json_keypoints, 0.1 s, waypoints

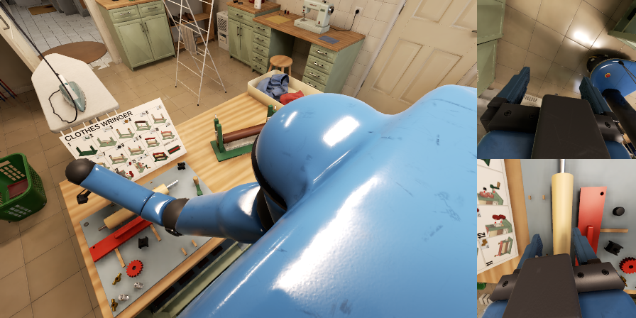R 641 -140 947, 3 -28 -96, -100 8 -6, 58. L 322 669 842, 0 0 -100, 0 -100 0, 94. Base. Head -55 51. Camera 74 -62 1627, 36 -52 -77, -82 -57 0
{"right": {"points": [637.0, -107.1, 1062.5, 679.4, -143.5, 949.5, 602.1, -137.1, 945.1]}, "left": {"points": [321.6, 669.3, 962.3, 321.5, 612.4, 842.3, 321.5, 726.4, 842.3]}, "base": [0.0, 0.0, 0.000], "head": [-0.961, 0.886]}

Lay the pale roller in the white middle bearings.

{"right": {"points": [670.0, -45.2, 1057.8, 702.1, -75.5, 939.6, 627.0, -55.6, 939.7]}, "left": {"points": [321.7, 669.7, 962.2, 321.6, 612.6, 842.2, 321.6, 726.6, 842.2]}, "base": [-0.1, 0.0, 0.000], "head": [-0.953, 0.888]}
